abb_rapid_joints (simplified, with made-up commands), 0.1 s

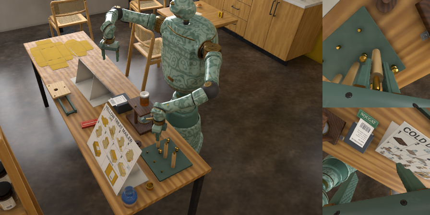R joints 110 49 -95 104 -117 114 -24, 468 -243 349, 0 0 -100, 66 -76 0, 79. L joints 88 48 -110 86 108 -77 6, 500 315 107, -1 1 -100, -83 -56 0, 21. Torso joints 362. Base. Camera 1222 1173 1292, -49 -58 -65, -78 62 4
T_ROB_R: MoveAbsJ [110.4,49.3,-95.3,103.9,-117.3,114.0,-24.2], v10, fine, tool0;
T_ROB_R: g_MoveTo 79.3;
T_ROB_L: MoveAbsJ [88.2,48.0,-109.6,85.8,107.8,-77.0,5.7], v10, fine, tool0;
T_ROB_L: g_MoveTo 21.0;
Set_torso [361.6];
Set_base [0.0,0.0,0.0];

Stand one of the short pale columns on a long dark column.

T_ROB_L: MoveAbsJ [93.9,50.0,-109.0,90.5,112.4,-83.4,9.5], v300, fine, tool0;
T_ROB_L: g_MoveTo 15.0;
Set_base [0.1,0.1,0.0];
